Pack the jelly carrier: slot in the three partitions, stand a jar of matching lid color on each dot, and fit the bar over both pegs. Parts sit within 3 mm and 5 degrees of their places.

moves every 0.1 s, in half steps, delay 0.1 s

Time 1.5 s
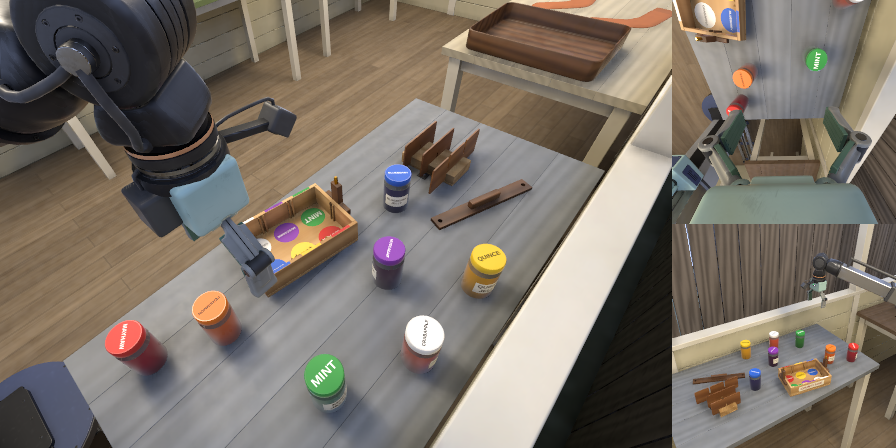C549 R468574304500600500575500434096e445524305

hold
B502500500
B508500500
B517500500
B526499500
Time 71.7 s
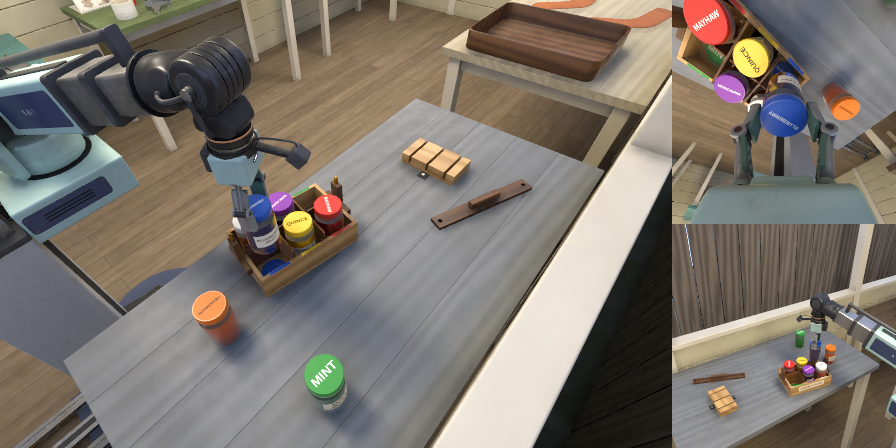C549 R460610351500600500487500401055e438560362

R498586499
R498574499
R500554500
R500536500
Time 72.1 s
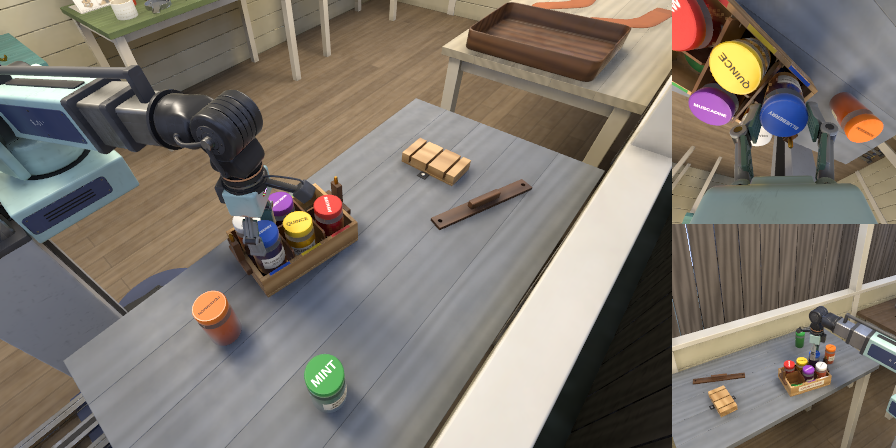C549 R460625351500600500486500401055e438572362

R499518502
R499506502
hold
hold
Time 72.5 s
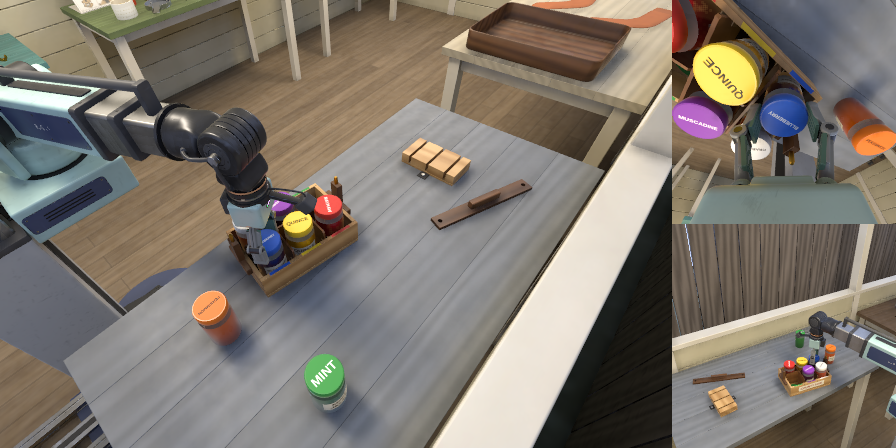C549 R460629351500600500486500401055e438574362

hold
R500500500502500501522
hold
hold
hold
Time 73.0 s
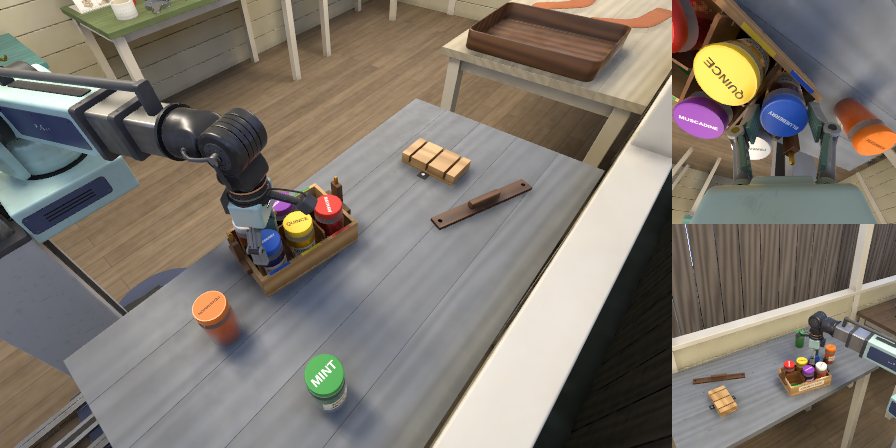C549 R460629351499600500486500401077e438574362

R500496500
R501470498
R503444491
R519444458
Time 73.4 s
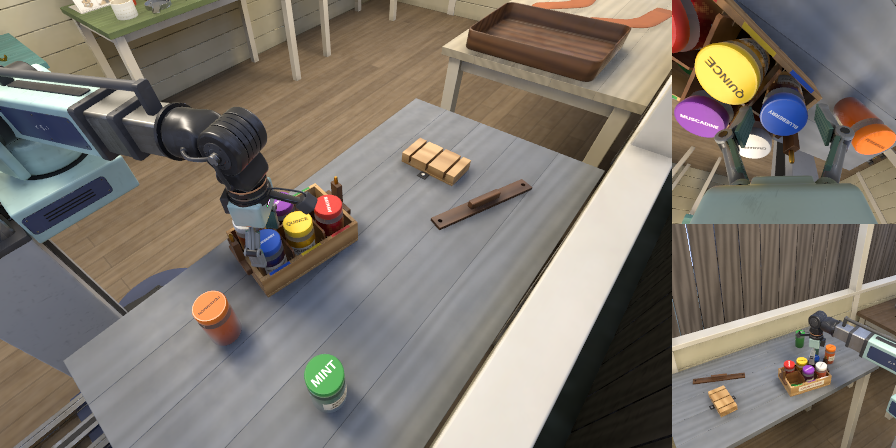C549 R460626351499600501486500401078e438570361

R538464422
R551484395
R556492386
R555496384498500499500
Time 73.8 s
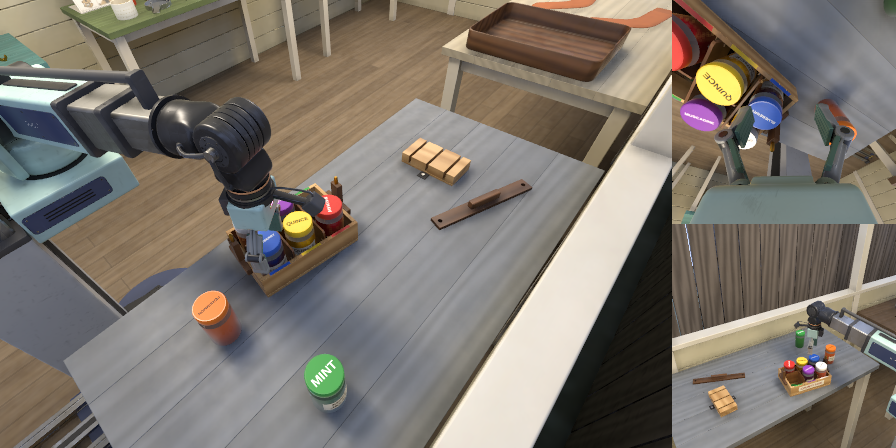C549 R467619338499600501486501401077e447566347

R555498384
R555498384
R556498386
R556500386
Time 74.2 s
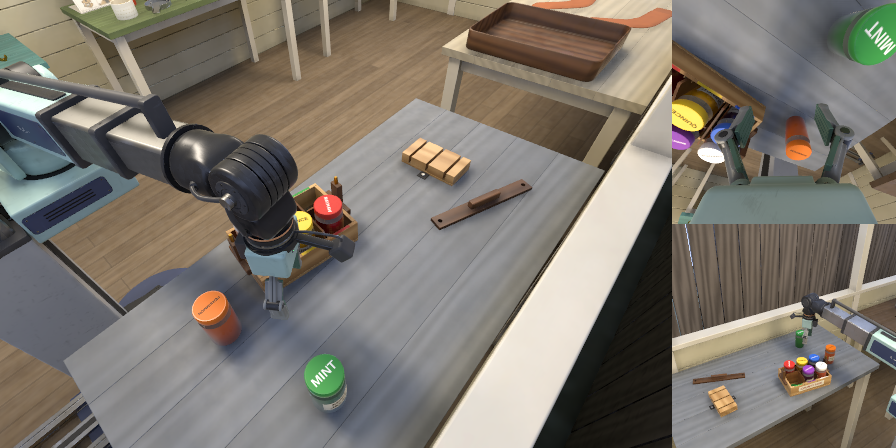C549 R477619317499600500486500401078e458565328

R554500387
R549500396
R542500411
R526500443
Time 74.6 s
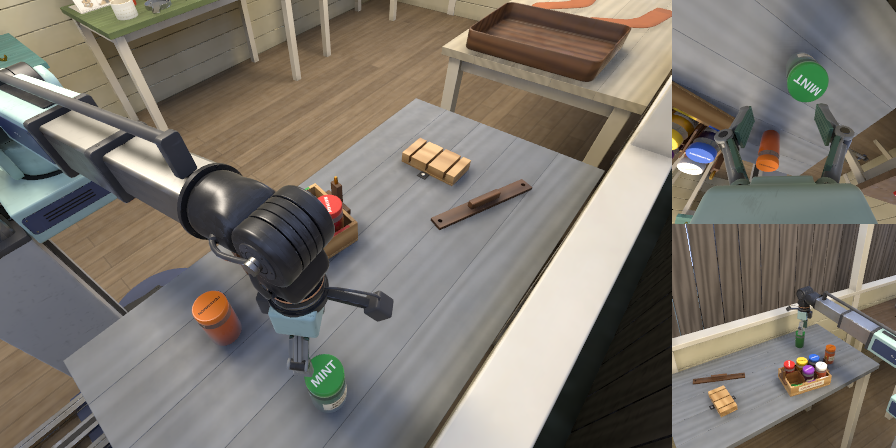C549 R486619297499600500486500401077e468565310

hold
R502500494
hold
hold
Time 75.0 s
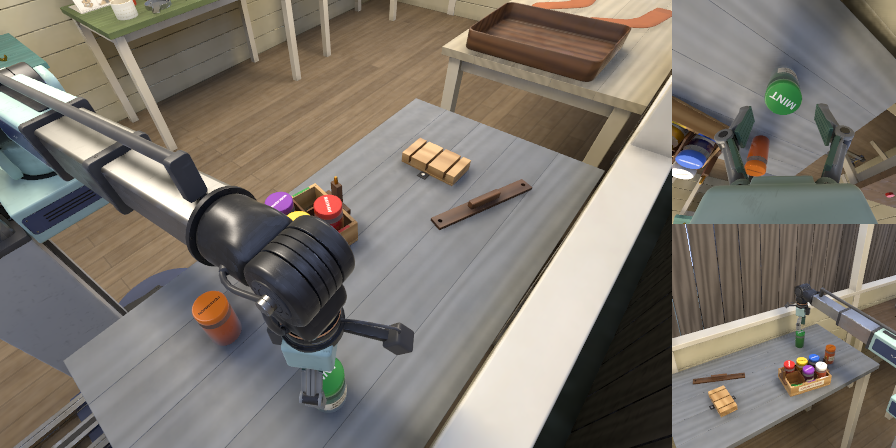C549 R489619292499600500486500401077e469565307

R499528502501500498500
R499554502
R499566502
R500558500
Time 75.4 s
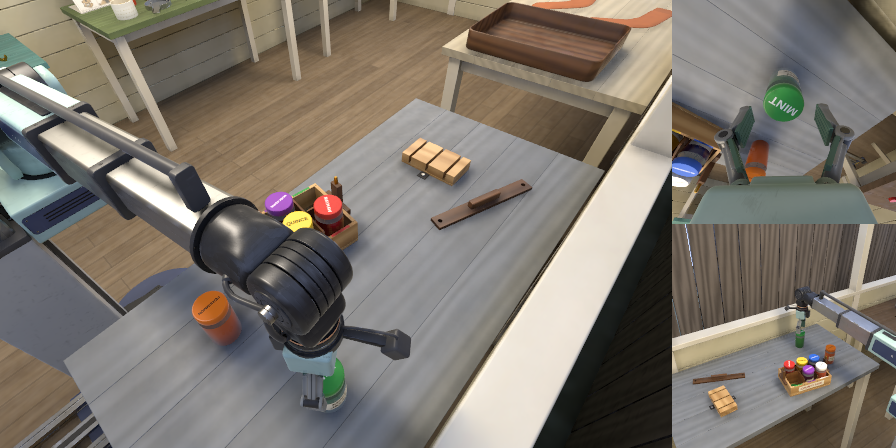C549 R489626292500600500486500401078e469571307

R500536500
hold
R500504500
hold
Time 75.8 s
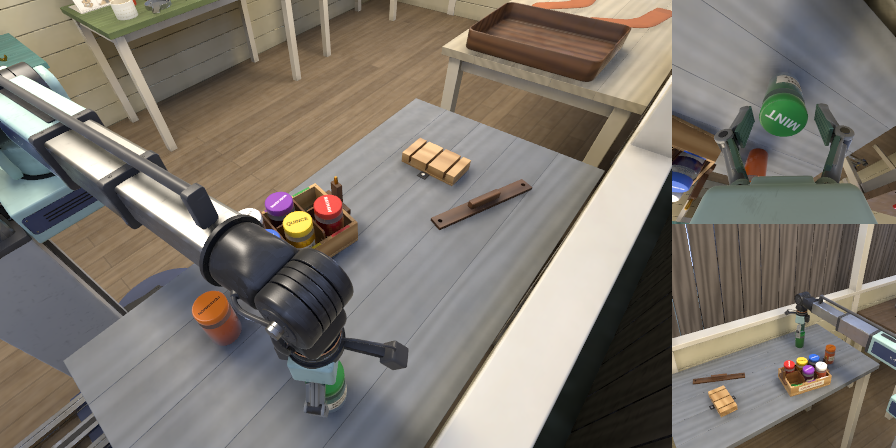C549 R489631292500600500486500401077e469575307

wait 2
R500500500500498500460
R500500500500498500460
R500500500500500500460
R500500500500500500460
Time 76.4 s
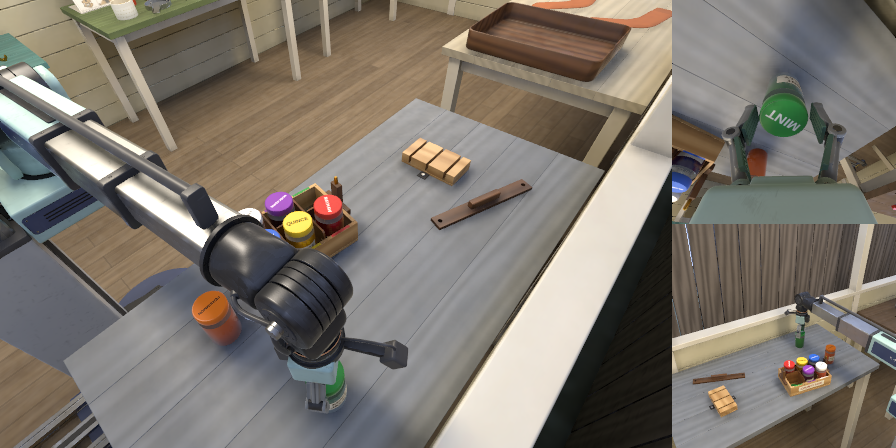C549 R489631293500600500486500401056e469575307

R500500500500500500490
R500500500500500500490
R500496500500500500490
R500474500
R501446503
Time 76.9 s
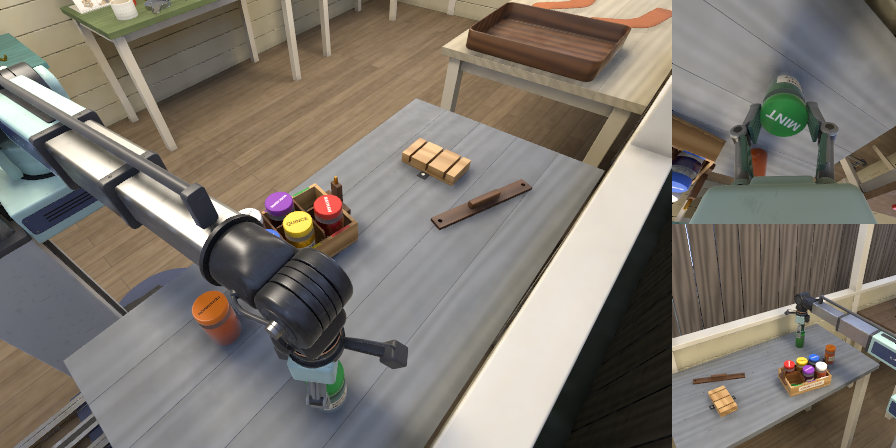C549 R489630293500600500486500401055e469575307

R500412513
R498390525
R495386545
R490392564
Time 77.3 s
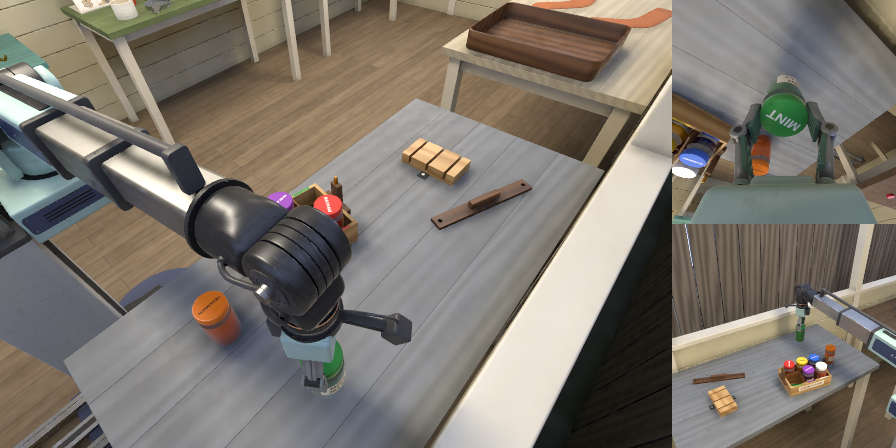C549 R488613296500600500486500401055e468560311

R489410585
R489424600
R487442610
R487456618
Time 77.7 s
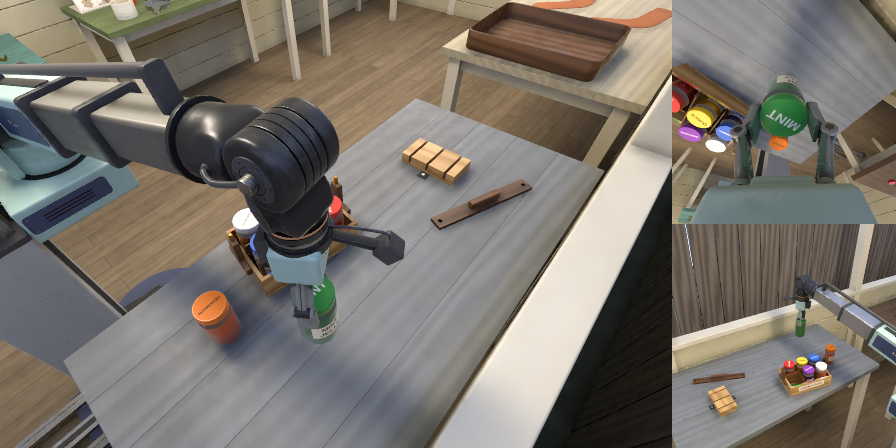C549 R486598313500600500486500401055e466547326

R485470622
R485478624
R486486624
R486492624
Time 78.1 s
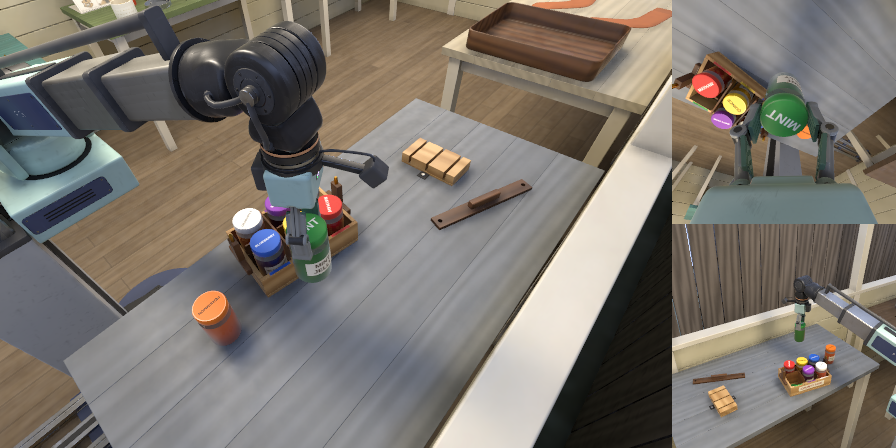C549 R484594335500600500486500401055e462544346

R486496624
R486498626
R484498626
R484498626
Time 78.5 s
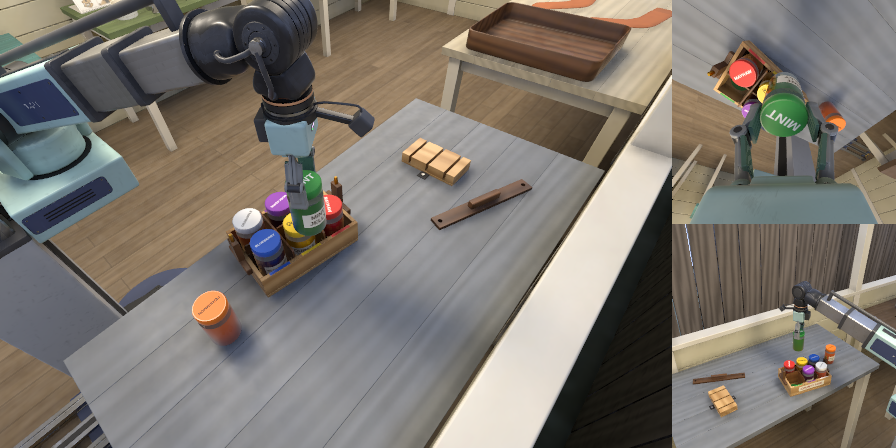C549 R481594358500600500486500401055e459544366

R484500626
R486502624
R487508612
R489510592
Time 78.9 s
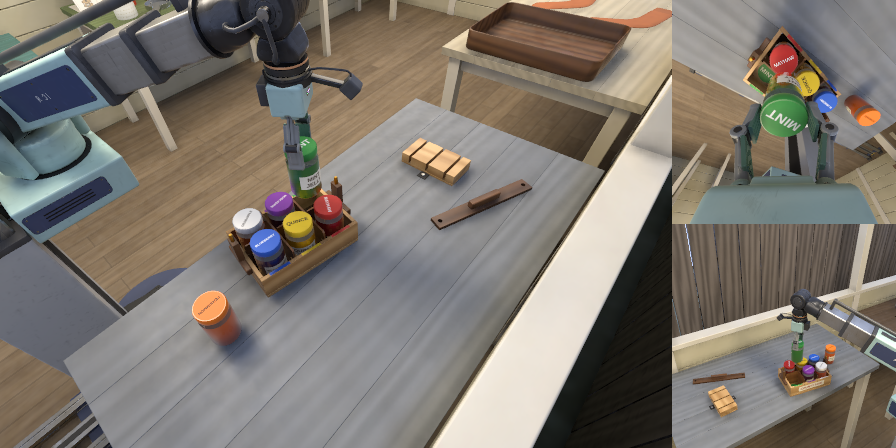C549 R479594380500600500486500401055e455545385

R493508557
R497504527
R500500506
hold
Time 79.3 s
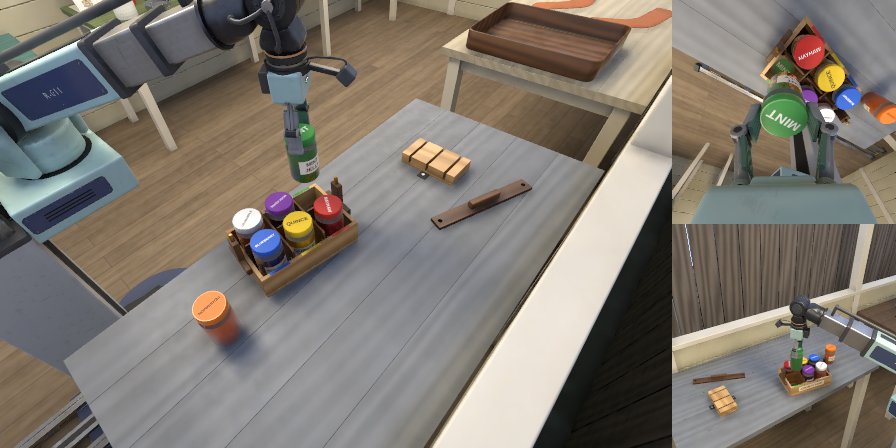C549 R478596387500600500486500401055e454547390

hold
hold
R500524500
R502550501
R501576503
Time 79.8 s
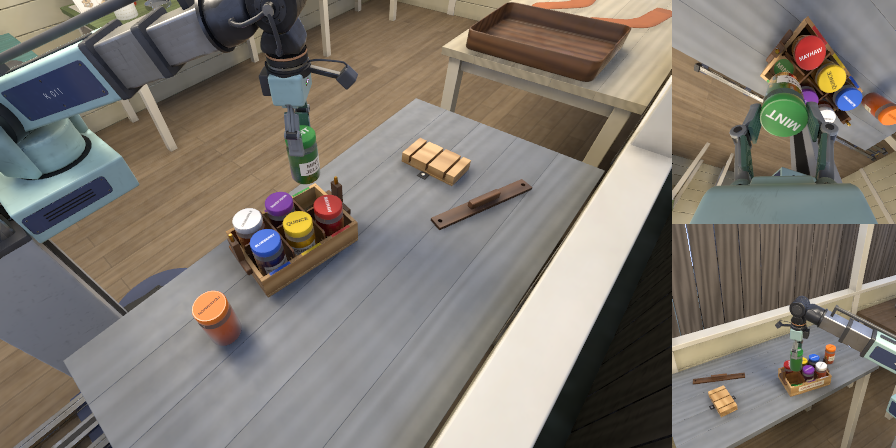C549 R478600387500600500486500401055e454550391

R500586500
R498592499
R498594499
R500586500
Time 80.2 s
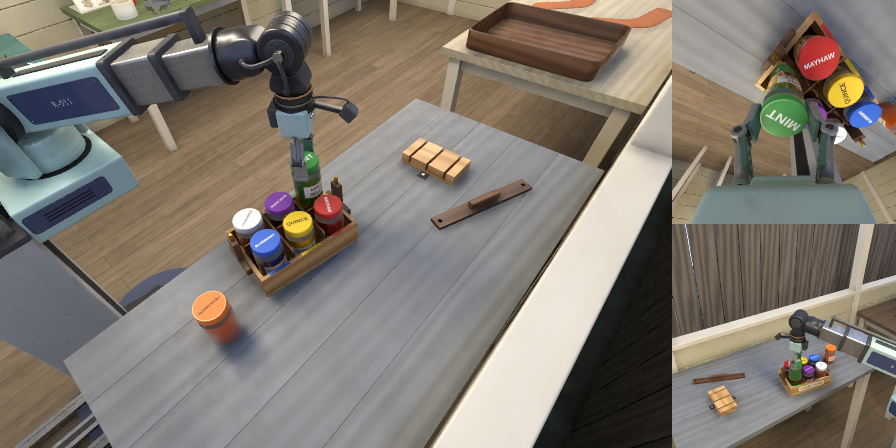C549 R478616387500600500486500401055e454564391

R499574502
R500554500
R500536500
R500518500
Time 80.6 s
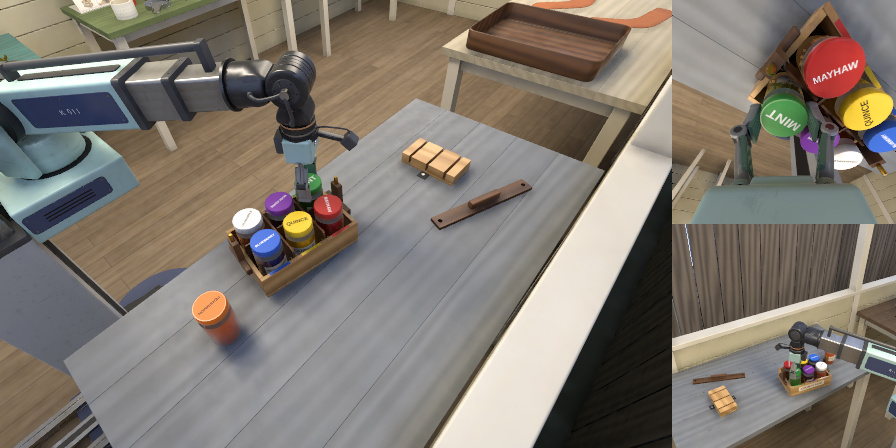C549 R478628387500600500486500401055e453573391

R500506500
hold
hold
R500502500499502502522
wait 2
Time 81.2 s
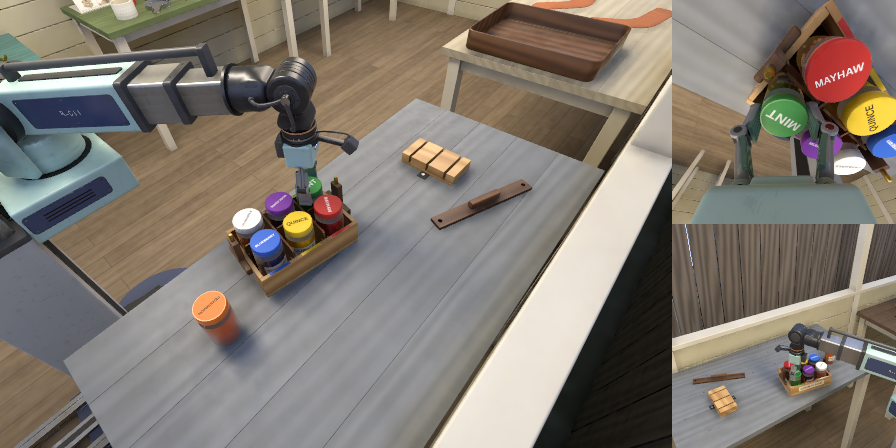C549 R478629387500600500486500401055e454574391

hold
hold
hold
R500484500
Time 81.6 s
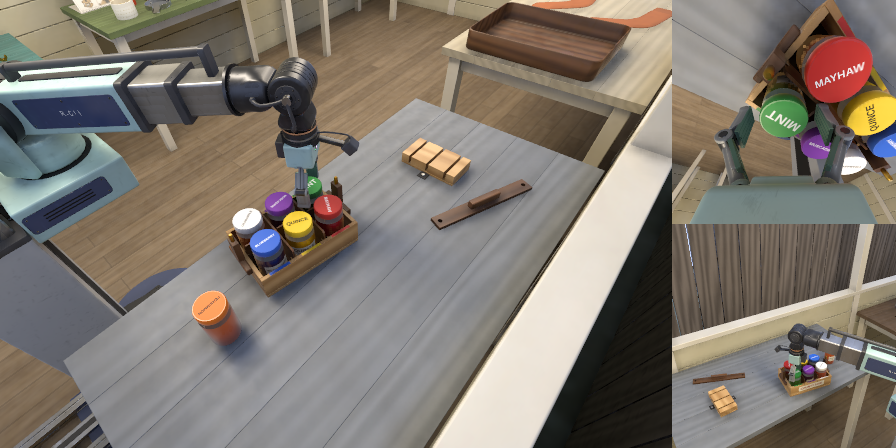C549 R478629387499600500486500401078e454574391

R500454500
R519434500
R551430501500498500500
R586448502500494500500
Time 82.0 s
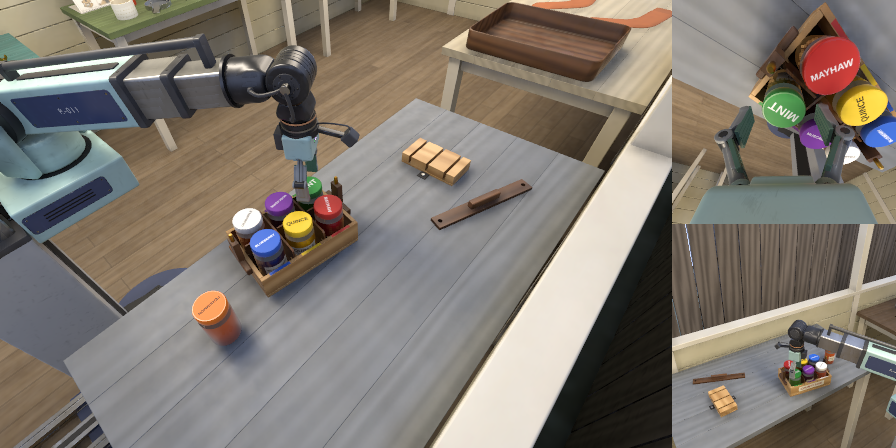C549 R480621387500600500486500401078e457566391

R609468502500486500500
R620486503500480500500
R624496503500476500500
R624500503501474498500
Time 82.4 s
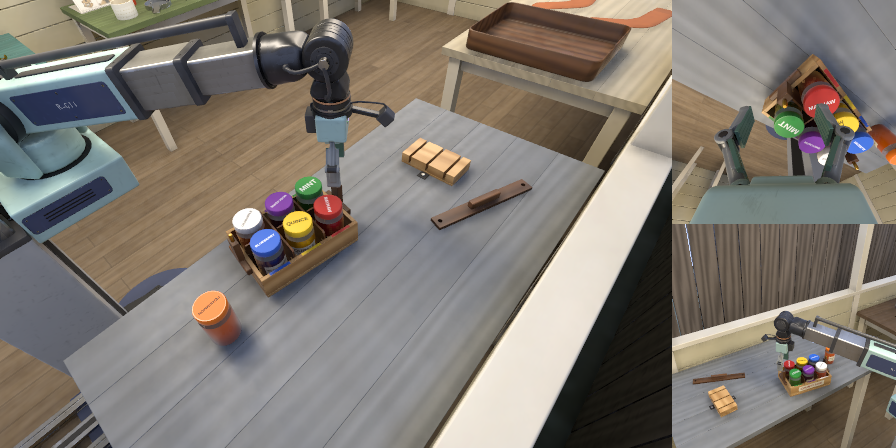C549 R499615387499600500494500400078e477562391

R625502501501474498500
R624502503501474498500
R626504503500476500500
R624506503500476500500
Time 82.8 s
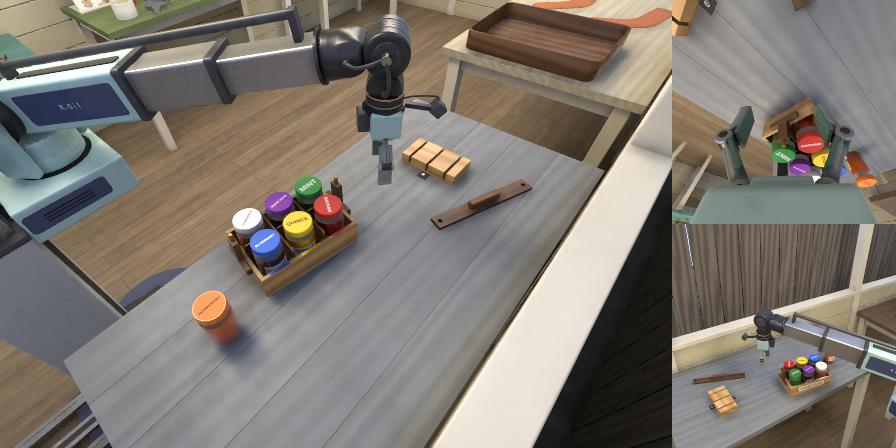C549 R521616388500600500511500401078e500562391

R624510503500474500500
R622516502501474498500
R622522502501474498500
R618534501500476500500
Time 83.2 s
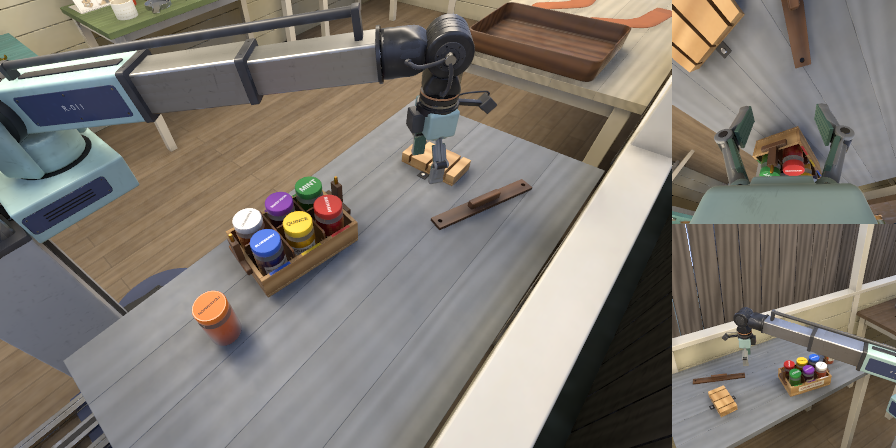C549 R543618388500600500526500403078e521564391

R611548503500476500500
R592562502500478500500
R565572501501482498500
R538562500501488498500
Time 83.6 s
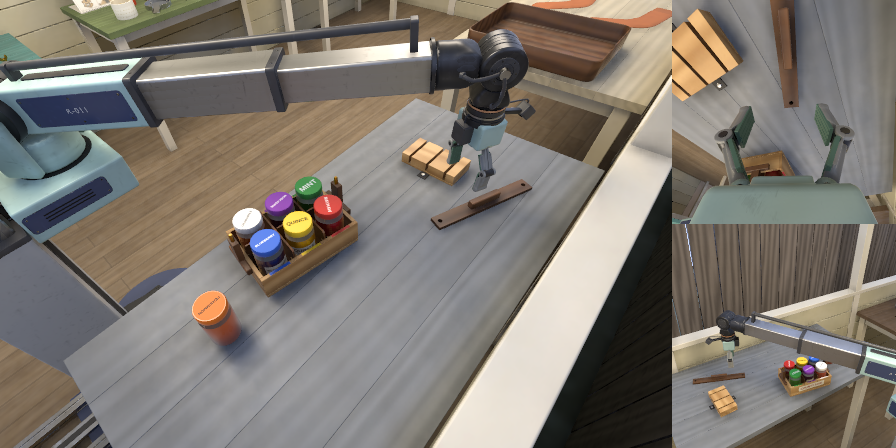C549 R562627389499600500540500408078e539573391

R516538501
hold
hold
hold
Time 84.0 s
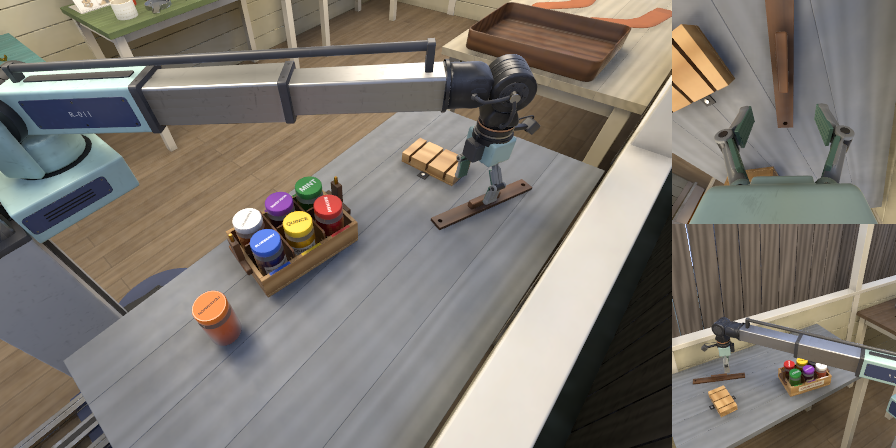C549 R565633389500600500543500410078e541577391

hold
R522506510498500499462
R541518521
R556542528
R551560524
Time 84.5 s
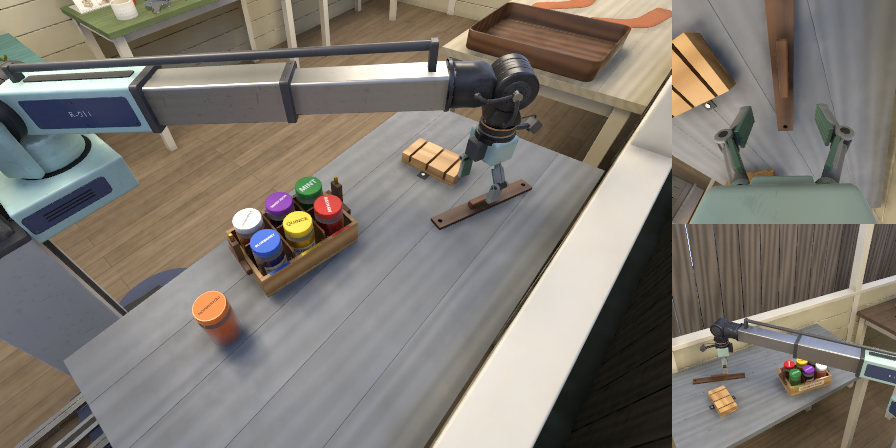C549 R570635391500600500543500410070e546580394

R533564516
R516554508
R503532503
R500516500
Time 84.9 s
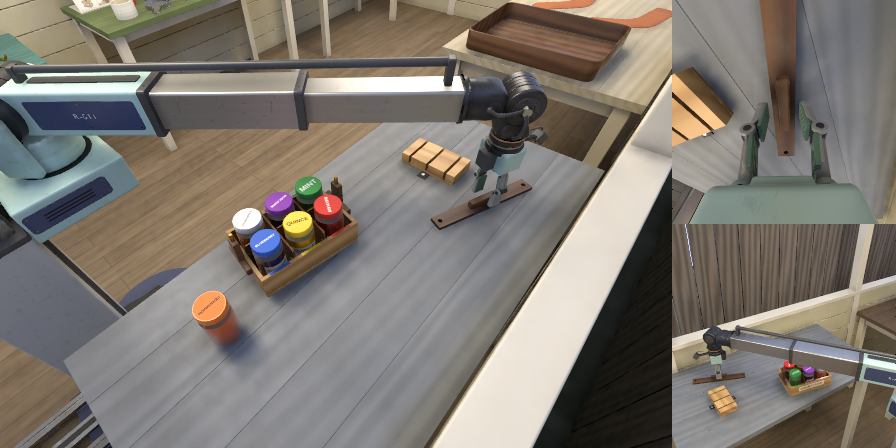C549 R575645394500600500543500410040e550589396

hold
R500500500
hold
R500498500500500500460
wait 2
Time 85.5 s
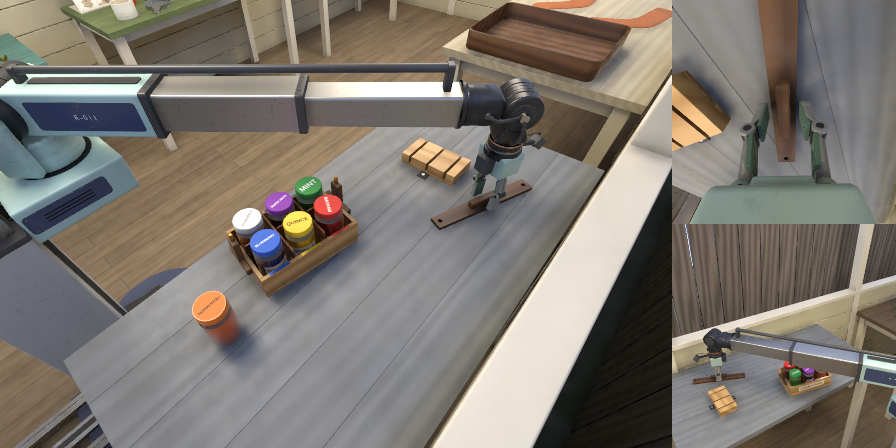C549 R575646394500600500543500410040e550589396

hold
hold
hold
R500496500
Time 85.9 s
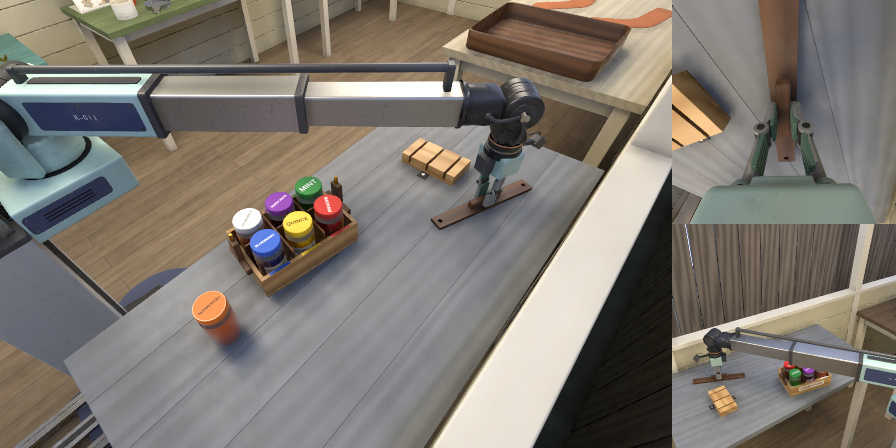C549 R575646394500600500543500410015e550589396

R500474500
R496444499500498500500
R486412497
R472392495500496500500
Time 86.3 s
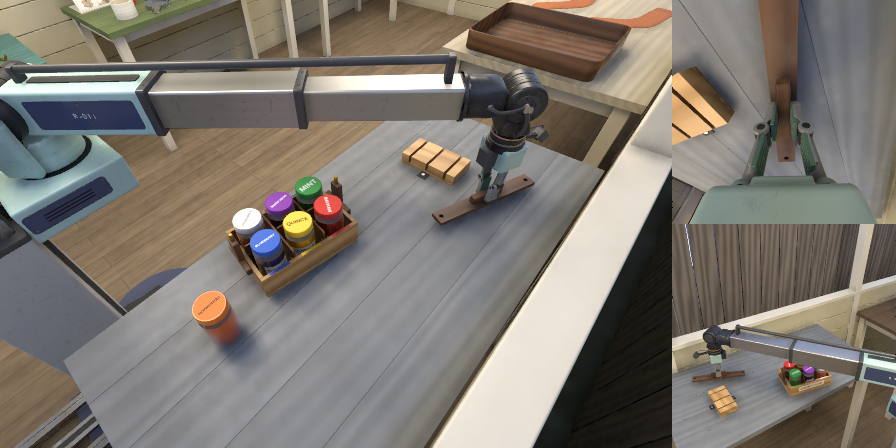C549 R575638394500600500544500410015e550582395

R453388490500494500500
R433396485500494500500
R414412479500494500500
R400428476500494500500
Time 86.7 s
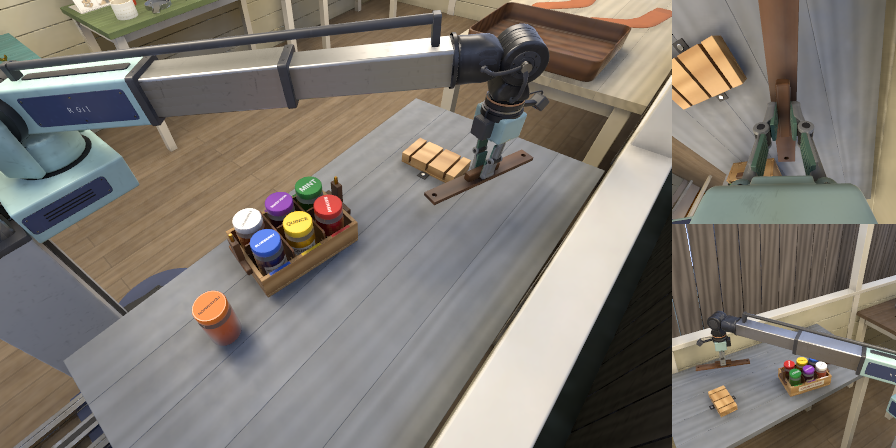C549 R564619391501600500547499412015e539565393

R388446474501494503500
R383460472501494503500
R378472473499494502500
R376480472500494500500
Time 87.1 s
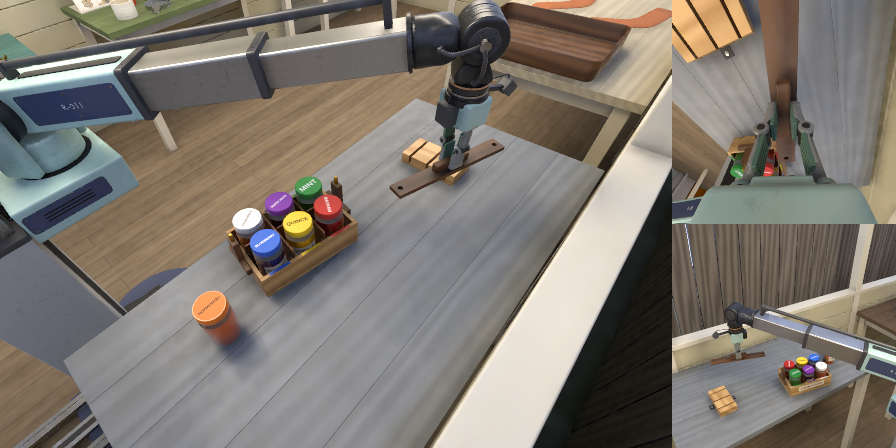C549 R544611386500600500550500414015e519558389

R374488471500494500500
R375496469500494500500
R374498471500494500500
R375498469500494500500
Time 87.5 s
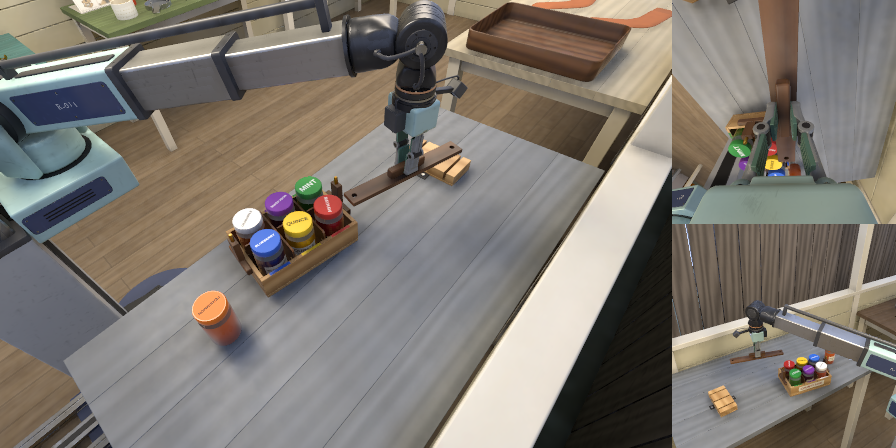C549 R521610381500600500554500416015e496557385

R375500469499494502500
R374500471499494502500
R374502471499494502500
R374502471500494500500
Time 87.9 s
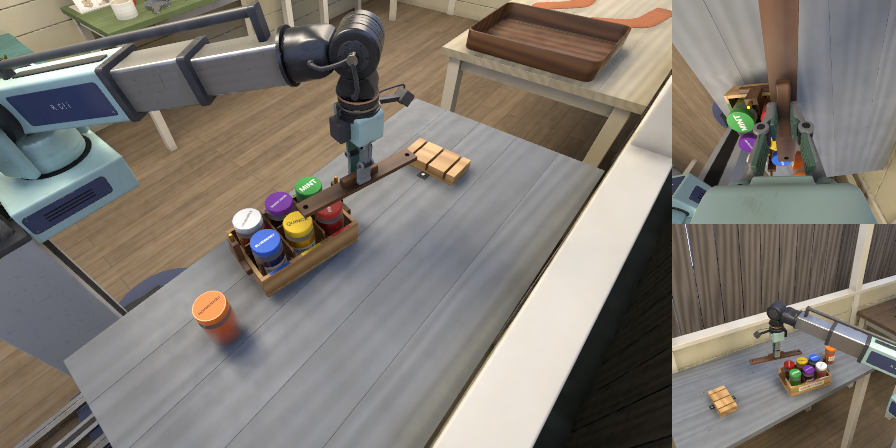C549 R499610376500600500557500418015e474558381

R374504471500494500500
R376504472500494500500
R386506473
R404510477
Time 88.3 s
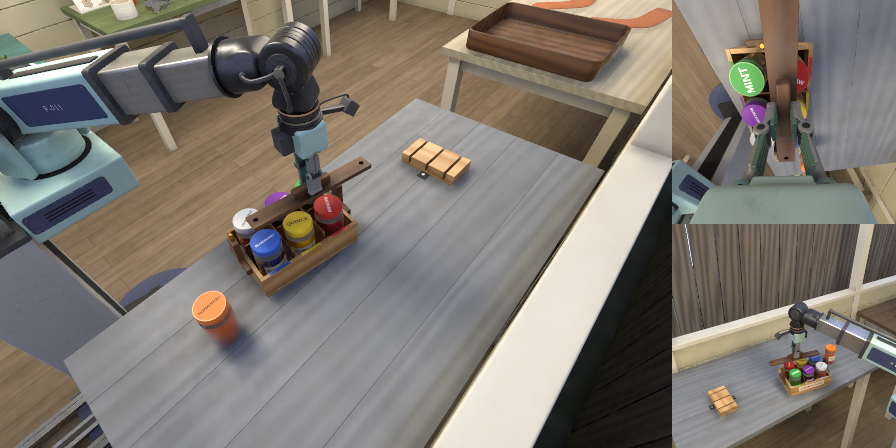C549 R477611371501600500560500420015e453559377

R439508485499498502500
hold
hold
hold
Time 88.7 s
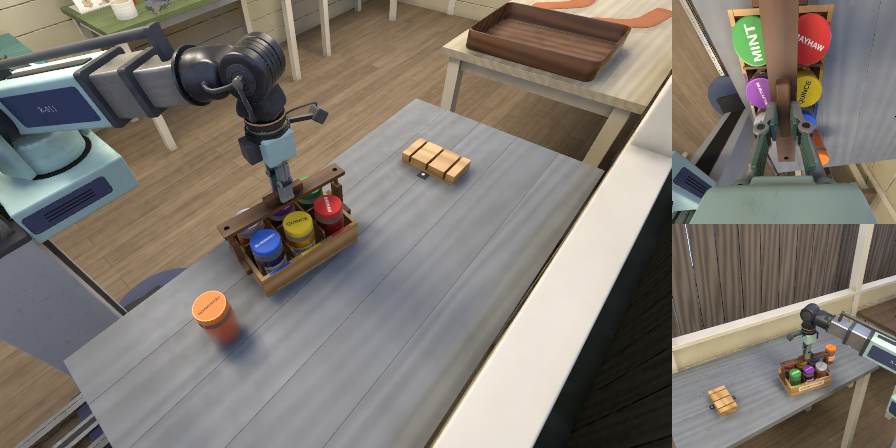C549 R469612369500600500560500420015e446560376

R500500500
hold
R500504500
R499510502
R501518503
R499520502
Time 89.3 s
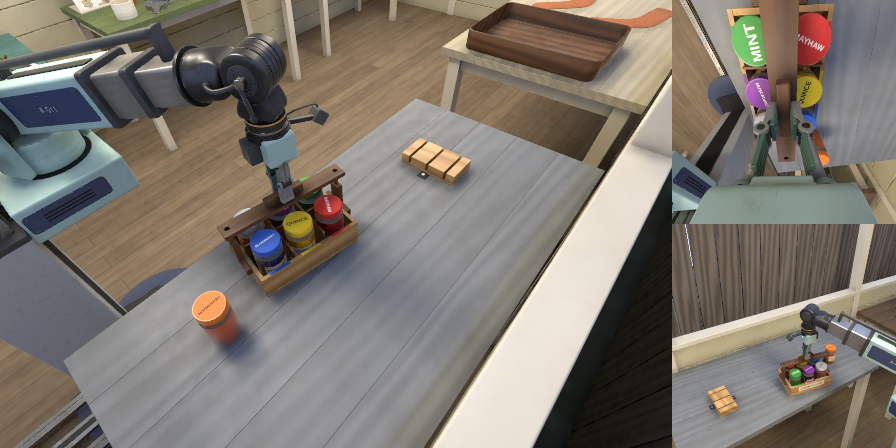C549 R469613369500600500560500420015e446561376

R500520500
R500520500
R500522500
R500522500
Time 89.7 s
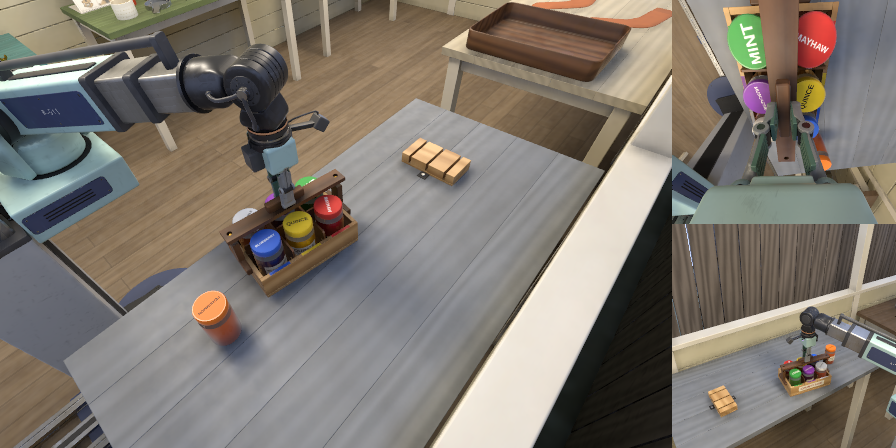C549 R469617369500600500560500420015e446565376

R500516500
R500508500
hold
hold
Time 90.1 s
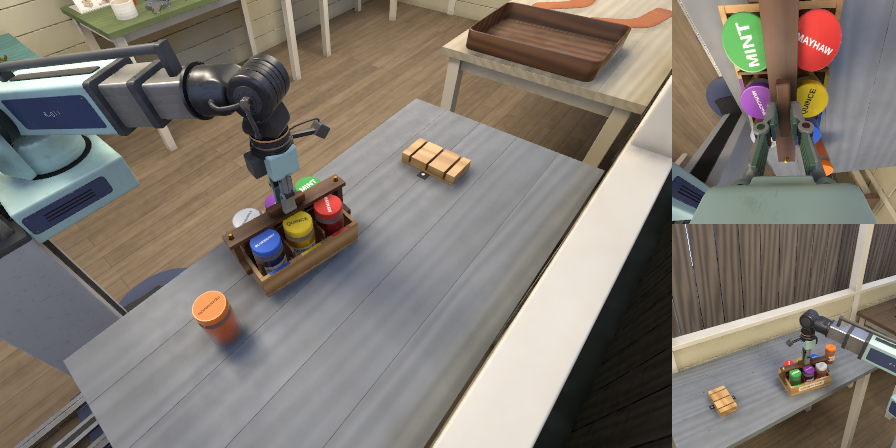C549 R469619369500600500560500420015e445566376

R500502500500502500540
hold
hold
R500502500500500500500
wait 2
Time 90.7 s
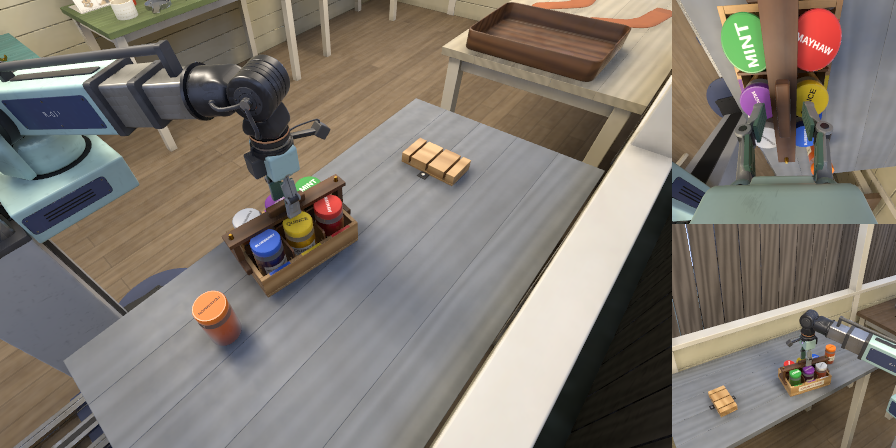C549 R469619369500600500560500420055e445566376

R500484500
R500454500
R497422497
R490398492
